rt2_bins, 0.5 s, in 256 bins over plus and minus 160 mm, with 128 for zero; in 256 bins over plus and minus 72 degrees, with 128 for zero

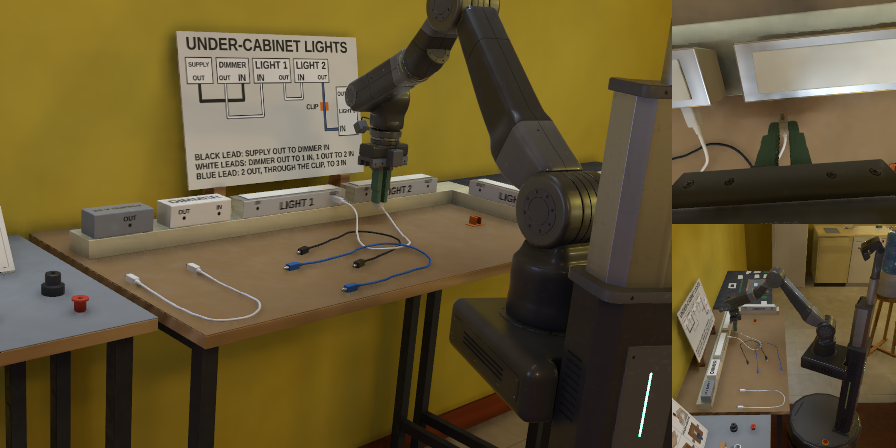R 674 108 57, 0 0 -100, 48 -88 0, 11. Base. Camera -1132 701 487, 93 -26 -25, -24 -97 8

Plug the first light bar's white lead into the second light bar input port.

0 117 121 99 128 128 128 255 128 128 128
